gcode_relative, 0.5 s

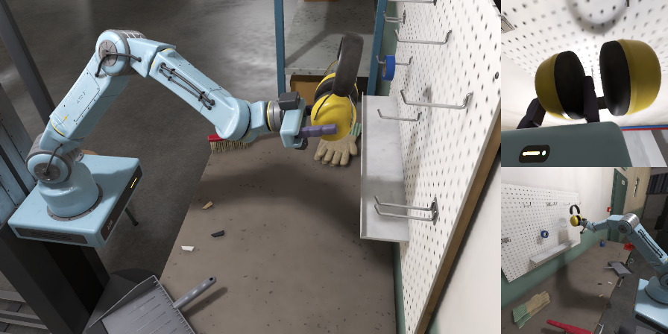R 817 -86 562, 98 -4 21, 4 100 4, 50. Base. Camera 832 -756 1024, -20 72 -67, 98 20 -8

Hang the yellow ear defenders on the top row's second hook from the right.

G91 G1 X13.5 Y-17.3 Z32.0 A-2.1 B-6.2 C2.0 S40.8
